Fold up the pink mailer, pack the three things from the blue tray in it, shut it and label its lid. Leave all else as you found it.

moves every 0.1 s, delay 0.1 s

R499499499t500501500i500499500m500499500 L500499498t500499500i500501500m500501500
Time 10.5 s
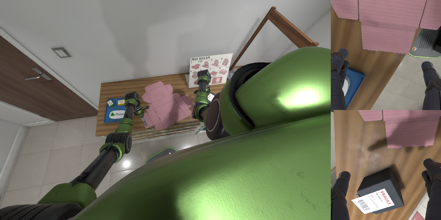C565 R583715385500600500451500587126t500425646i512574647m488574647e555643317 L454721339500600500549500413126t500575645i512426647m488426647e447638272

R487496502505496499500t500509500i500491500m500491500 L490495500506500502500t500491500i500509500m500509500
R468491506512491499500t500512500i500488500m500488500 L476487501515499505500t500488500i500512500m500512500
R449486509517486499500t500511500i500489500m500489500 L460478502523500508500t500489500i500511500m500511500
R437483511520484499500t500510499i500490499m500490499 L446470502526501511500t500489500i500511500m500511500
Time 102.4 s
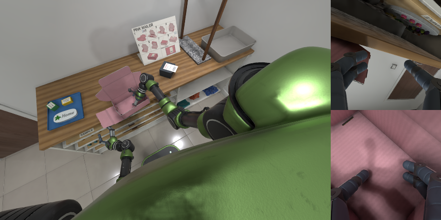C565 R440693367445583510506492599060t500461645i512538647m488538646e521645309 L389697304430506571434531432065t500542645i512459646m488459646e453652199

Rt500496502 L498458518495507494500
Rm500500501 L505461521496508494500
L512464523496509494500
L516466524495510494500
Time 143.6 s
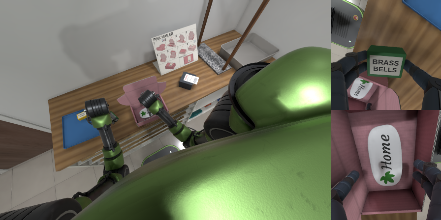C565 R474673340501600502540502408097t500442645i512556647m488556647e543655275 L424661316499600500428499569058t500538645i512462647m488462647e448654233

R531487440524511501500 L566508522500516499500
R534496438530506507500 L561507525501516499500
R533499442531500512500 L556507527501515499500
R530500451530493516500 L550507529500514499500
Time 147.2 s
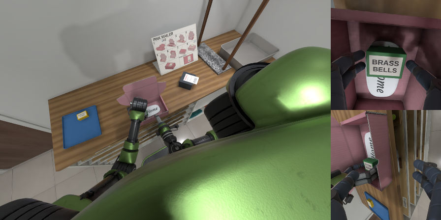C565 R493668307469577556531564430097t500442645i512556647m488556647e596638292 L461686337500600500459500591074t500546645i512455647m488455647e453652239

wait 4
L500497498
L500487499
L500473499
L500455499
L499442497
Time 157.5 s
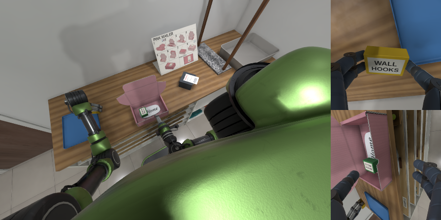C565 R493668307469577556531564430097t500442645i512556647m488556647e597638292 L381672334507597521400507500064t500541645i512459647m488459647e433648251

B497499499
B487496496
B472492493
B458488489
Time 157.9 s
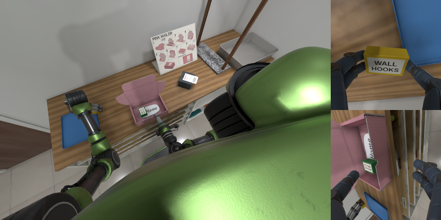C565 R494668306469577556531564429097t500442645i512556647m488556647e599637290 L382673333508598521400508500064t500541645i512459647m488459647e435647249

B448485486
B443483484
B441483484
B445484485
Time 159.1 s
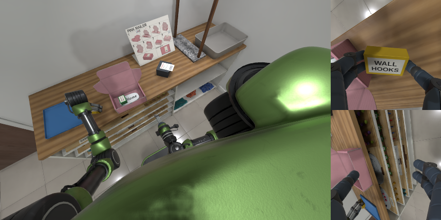C565 R493668307469577556531564429097t500442645i512556647m488556647e597638291 L381672334507597521400508499064t500541645i512459647m488459647e433647251

hold
hold
hold
R499500500
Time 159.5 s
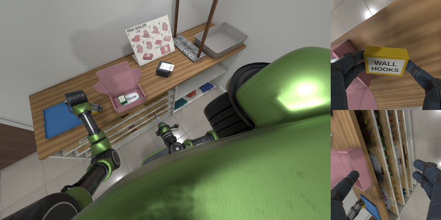C565 R493668307469576556530564430097t500442645i512556647m488556647e596638292 L381672334507597521400507499064t500541645i512459647m488459647e432648251

hold
hold
hold
L521498514500512500500
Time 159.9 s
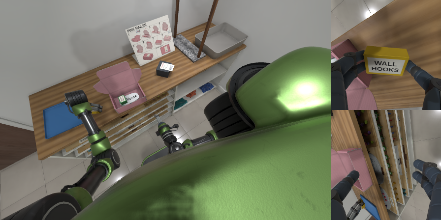C565 R493668307469577556531564430097t500442645i512556647m488556647e597638292 L381672334507597521400508499064t500541645i512459647m488459647e433648251

L541497530500525499500
L558497543501535499500
L564496546501538499500
L566496547502538500500
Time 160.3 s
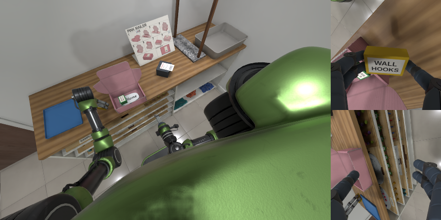C565 R493668307469577556531564430097t500442645i512556647m488556647e597638292 L394671343513597518404508525064t500541645i512459647m488459647e434647254

L566496547503538501500
L565496547504537501500
L565496546505537501500
L565495546506536501500
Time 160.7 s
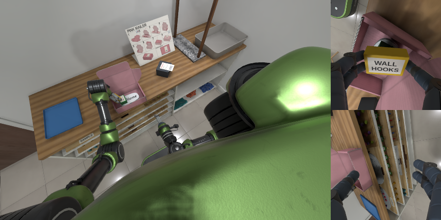C565 R493668307469577556531564430097t500442645i512556647m488556647e596638292 L418670361520597513426506567064t500541645i512459647m488459647e439644262

L562496544507534501500
L545496532506524501500
L525498517504513500500
hold
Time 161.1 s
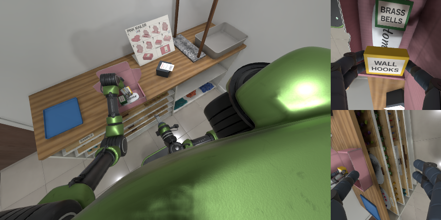C565 R493668307469577556530564430097t500442645i512556647m488556647e596638291 L434670373522597512450500587064t500541645i512459647m488459647e442640268

hold
hold
hold
hold
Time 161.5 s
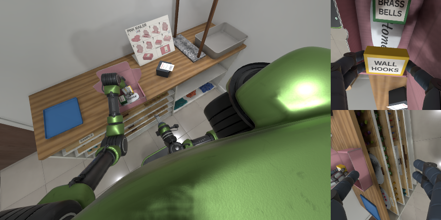C565 R493668307469577556531564430097t500442645i512556647m488556647e596638292 L435670373523597513451500587064t500541645i512459647m488459647e442640269

L499512499
L499525499500501500500
L499536498
L499539498
L500535498
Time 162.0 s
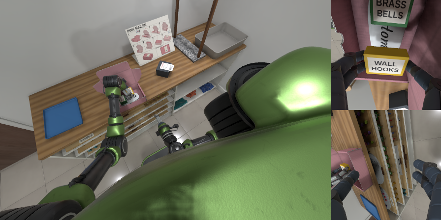C565 R493668307469577556531564430097t500442645i512556647m488556647e596638292 L434677373523597512452500587064t500541645i512459647m488459647e442642267

L500529499
L500521499
L500516499
L500509499
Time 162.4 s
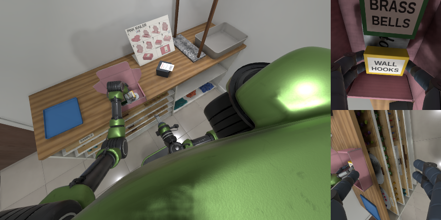C565 R493668307469577556531564430097t500442645i512556647m488556647e596638292 L434687373523597512452500588064t500541645i512459647m488459647e442642266

hold
L500501499
hold
hold
Lt500490499i500509499m500509499
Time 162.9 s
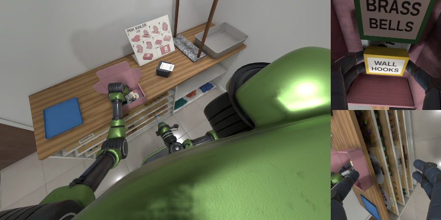C565 R493668307469577556531564430097t500442645i512556647m488556647e596638292 L434689373523597513452500588065t500541645i512459647m488459647e442642265

Lt500497500i500503500m500503500
Lt500501500i500499500m500499500
Lt500502500i500498500m500498500
Lt500503500i500497500m500497500
Lt500504500i500496500m500496500
Lt500509500i500491500m500491500
Li500493500m500493500
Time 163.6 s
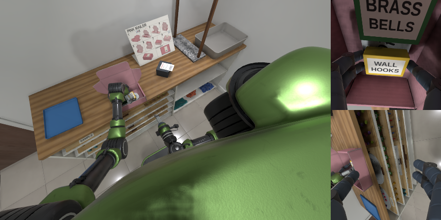C565 R493668307469577556531564430097t500442645i512556647m488556647e596638292 L434689373523597512452500588076t500547645i512454647m488454647e443642265

Lt500505500
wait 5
L499497499
L499490499
L499479499
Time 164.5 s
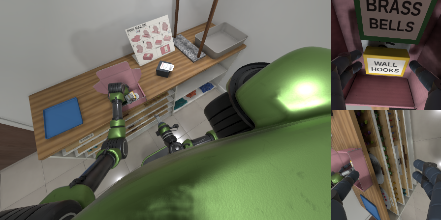C565 R493668307469577556531564430097t500442645i512556647m488556647e596638292 L434689373523597512452500588085t500552645i512449647m488450647e443642265

L500463499
L500450498
L500441499
L500441499
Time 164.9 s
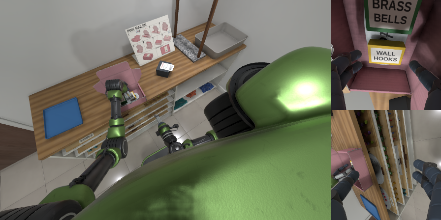C565 R493668307469577556531564430097t500442645i512556647m488556647e596638292 L434680373523597513452500587085t500552645i512449647m488449647e442642266

L500457499
hold
L500491498
hold
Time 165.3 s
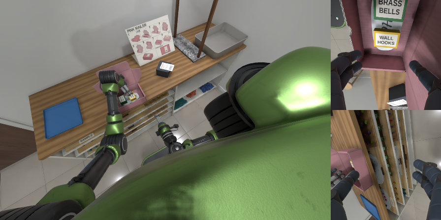C565 R493668307469577556531564430097t500442645i512556647m488556647e596638292 L434664373523597513452500587085t500552645i512449647m488449647e442639270

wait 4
L499500499
hold
hold
L500500498
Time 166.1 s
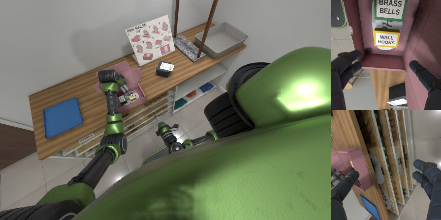C565 R493668307469577556531564430097t500442645i512556647m488556647e596638292 L434664373523597512452500588085t500552645i512449647m488449647e442639270

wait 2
L500499499
R494500507t500509500i500492500m500491500 L498497499500496496500t500497500i500502500m500502500
R485499523t500512500i500489500m500488500 L496493499500488490500t500492500i500506500m500506500
R476499538t500512500i500489500m500488500 L493490498501480484500t500496500i500502500m500502500
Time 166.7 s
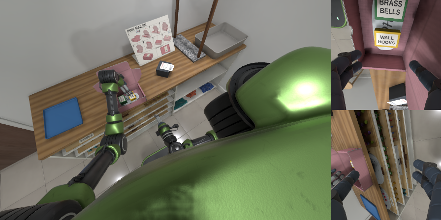C565 R492668308469577556531564430089t500447646i512553647m488552647e597638287 L434664373524596513450501587083t500550645i512450647m488450647e441639270

R468498551t500512500i500488500m500488500 L491486498501474479500t500501500
R464498559500500501500t500512500i500488500m500488500 L489485497501470476500m500498500
R467497556492503507500t500503500i500498500m500498500 L489483498501467474500
R475497546482507514500t500514498i500490499m500489499 L489483498502465474500i500499500
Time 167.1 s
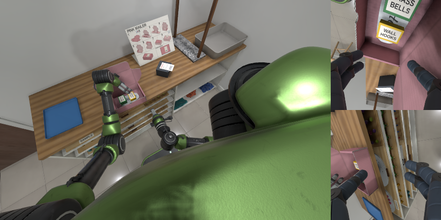C565 R481668324469577555531563429060t500461646i512539647m488538647e586645265 L432659373541588524429515569080t500549645i512452647m488452647e438640269

R484496533473511521500t500503500i500496500m500497500 L490483498502464474500
R490496523469513525500t500513498i500489499m500489499 L491483498502464475500
R493497517467515526500t500497500i500500501m500501500 L491483498502464475500
R494498515467516526500i500501500 L492483497502463475500
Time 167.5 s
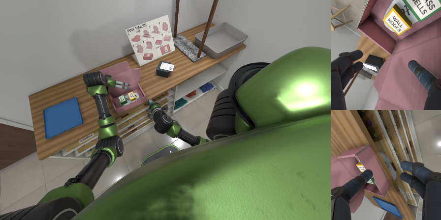C565 R476668335457583536509544410043t500471644i512531646m488531646e573649256 L429654373551574544415537537081t500550645i512451647m488451647e437642265

R494498514467517525500t500494501 L492483498502463476500
R494499514467518525500t500497501 L492483498502462477500
R494499513468519524500i500501500 L492483498502462477500
R494500513468520524500 L492483498502462478500
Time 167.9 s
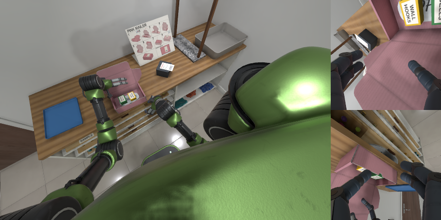C565 R474668339441579518486511402052t500465645i512534647m488534646e565651256 L427649373547561564418557506081t500550645i512451647m488451647e437644262

R494500513468520524500 L493483498503462478500
R494501513468521523500 L493483498503461479500
R494500513468521523500 L494482498503461479500
R494501512468522522500 L494483499503460480500
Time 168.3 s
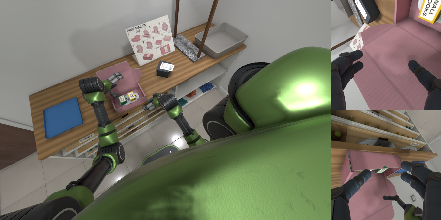C565 R471668344422562506465464414053t500464646i512534647m488534646e556653259 L423643373525548584442577473081t500550645i512451647m488451647e439646258

R494501512468522521500 L494482499503460481500
R494501511467523521500 L494482499503460481500
R494500511467523520500 L494482499504460482500
R493501511467523520500 L494482500504460482500
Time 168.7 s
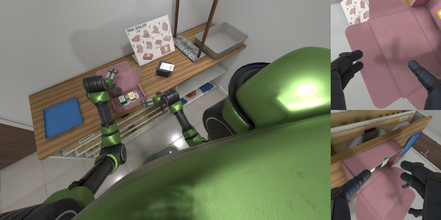C565 R468668348410543508460428444053t500464646i512534647m488534646e553654261 L421637373495543590477587457081t500550645i512451647m488451647e442645260

R493500511467523519500 L494482500504459483500
R493501511467522519500 L495482501504460483500
R493500512466522519500 L496487500502469488500
R493500511466522519500 L498492499501482493500
